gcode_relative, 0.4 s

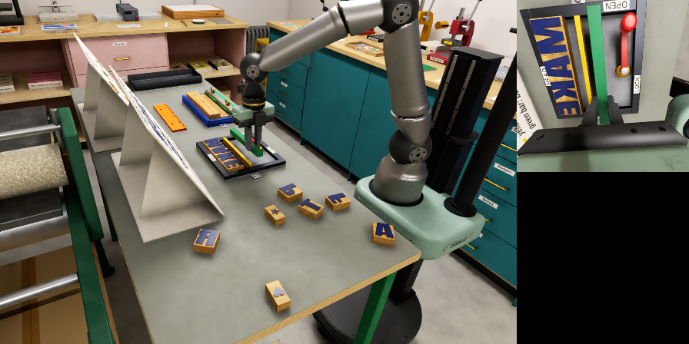R 431 -232 61, 0 5 -100, -100 1 0, 17. Base. Camera 891 556 556, -44 -72 -54, -87 50 5

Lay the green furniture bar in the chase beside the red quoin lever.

G91 G1 X-0.1 Y-0.3 Z-18.4 A0.0 B0.0 C0.0 S9.4
